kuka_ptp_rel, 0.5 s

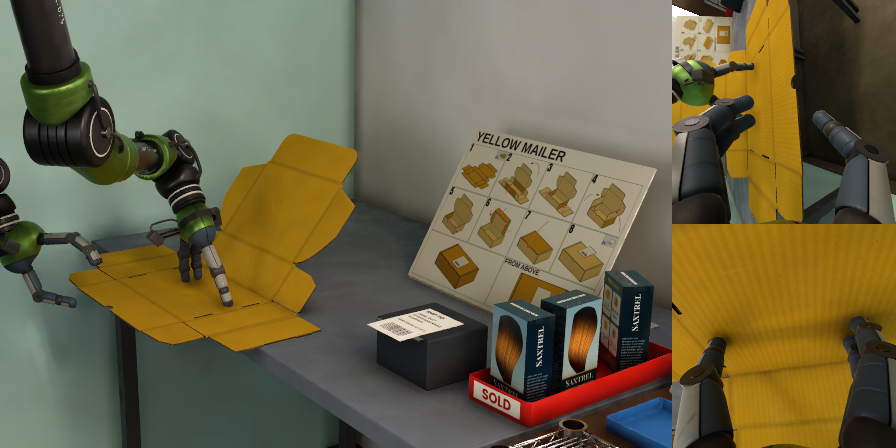R joints -42 12 67 -34 -101 -41, 446 8 816, 18 0 -98, 5 100 1, 126, tips 0 -76 145, 12 77 145, -12 74 146. L joints -13 -43 106 24 -49 -32, 246 90 841, 67 -57 -48, -51 12 -85, 65, tips 0 41 145, 12 -41 146, -12 -40 146. Torso joints 756. Base. Camera -318 -1533 1398, 54 80 -27, 83 -56 0

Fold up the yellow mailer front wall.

R: PTP_REL {A1 0.05, A2 -0.02, A3 0.04, A4 0.12, A5 0.01, A6 0.02}
R: GRIP(119.4)
R: SET_index({index_x 0.0, index_y -4.3, index_z 1.6})
L: PTP_REL {A1 1.14, A2 1.83, A3 -5.82, A4 8.46, A5 4.84, A6 -2.36}
L: GRIP(65.2)
